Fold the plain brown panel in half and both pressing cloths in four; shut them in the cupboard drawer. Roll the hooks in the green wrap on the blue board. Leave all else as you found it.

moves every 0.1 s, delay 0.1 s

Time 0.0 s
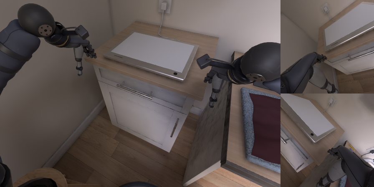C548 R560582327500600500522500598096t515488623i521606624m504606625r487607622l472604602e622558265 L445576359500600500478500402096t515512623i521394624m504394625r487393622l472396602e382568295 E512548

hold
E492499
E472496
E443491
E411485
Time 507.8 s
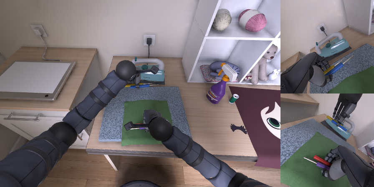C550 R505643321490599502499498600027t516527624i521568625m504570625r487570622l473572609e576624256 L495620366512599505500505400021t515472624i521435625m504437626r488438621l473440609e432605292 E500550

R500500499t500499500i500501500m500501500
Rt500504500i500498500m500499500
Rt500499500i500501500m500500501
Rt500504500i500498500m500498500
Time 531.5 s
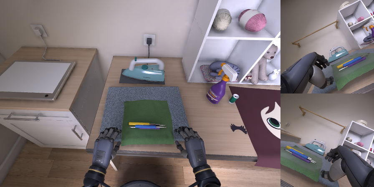C550 R538634302473564572501426567038t515520625i521573626m504573626r487574622l472575609e570606176 L475634301529564571499574433038t515480624i521427626m504427625r487426622l473424609e397610203 E500550

R494505496504500499500e504499501 L505506496504499500500
R489513492509500499500i500499500m500499500 L511513492509499501500t500499500m500501500r500501500l500501500
R485517489511501499500 L515516489511499501500
R485516489511501500500 L515516488511499500500
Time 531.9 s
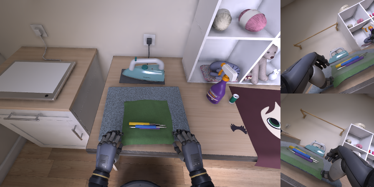C550 R535638300474558577500420561036t515521625i521573626m504573625r487573622l472575609e572606177 L478638299527558576499580439037t515479624i521427626m504427625r487427622l473424609e399612203 E500550

R489513492509501500500 L511513492509499500500
R495510497505501499500 L505510497505499501500
R498508501503502498500 L502507501503498502500
R499506502502502498500 L501507502502498501500
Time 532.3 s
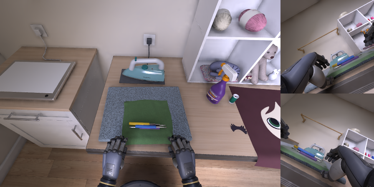C550 R531643298476550583500414551036t515521625i521572626m504572625r487573622l472575609e569608178 L482643297525550583500586449036t515479624i521427626m504428625r487427622l473425609e403615205 E500550

R499505504 L500505504
R500502507 L500502507
R500501508 L500500509
R501500509 L500500509
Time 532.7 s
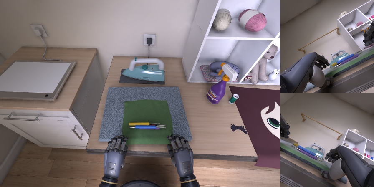C550 R531644300478549584500414550036t515521625i521572626m504572625r487573622l472575609e567610180 L482644299524549584500587450036t515479624i521427626m504428625r487427622l473425609e405617206 E500550

R501500509 L500500509
R500500508 L501500509e505503501
R500500505 L501500506
hold
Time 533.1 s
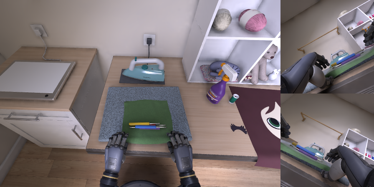C550 R531644304478549584500414550036t515521625i521572626m504572625r487573622l472575609e567612182 L482644303524549584500587450036t515479624i521427626m504428625r487427622l473425609e406618208 E500550

hold
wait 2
R501500497 L499500496
R502499493 L498500493
R502499491 L497500491
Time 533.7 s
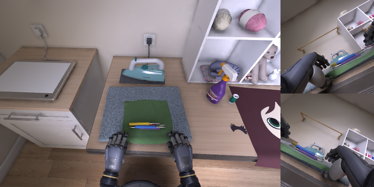C550 R532644303478549584500414550036t515521625i521572626m504572625r487573622l472575609e567612182 L482644302524549584500586450036t515479624i521427626m504428625r487427622l473425609e406618207 E500550

R501500491 L497500491
R501501491 L498500491
R501500491 L499499492
L499499494
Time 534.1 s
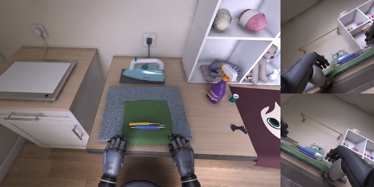C550 R532644299478549584500414550036t515521625i521572626m504572625r487573622l472575609e568609179 L481644299524549584500586450036t515479624i521427626m504428625r487427622l473425609e405616206 E500550

R501500498
hold
hold
R494500501500499501500 L506500501500502500500
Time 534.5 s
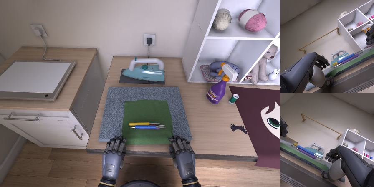C550 R533644298478549584500414550036t515521625i521572626m504572625r487573622l472575609e569608178 L481644297524549584500587450036t515479624i521427626m504428625r487427622l473425609e404616205 E500550

R488500501500497502500 L511500501500503499500
R485500502500496503500 L513501502500504498500
R485501502500496503500 L512500502500504497500
R486500502500496502500 L513500502500504497500
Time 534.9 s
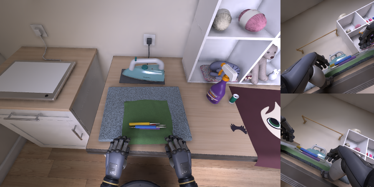C550 R528644299473548583501414550036t515521625i521572626m504572625r487573622l472575609e569610180 L485644298528548583499587450036t515479624i521427626m504428625r487427622l473425609e405617207 E500550

R487500501500496502500 L512500501500504498500
R492500503 L508500504
R497500506 L503500506
R500500507 L500500507
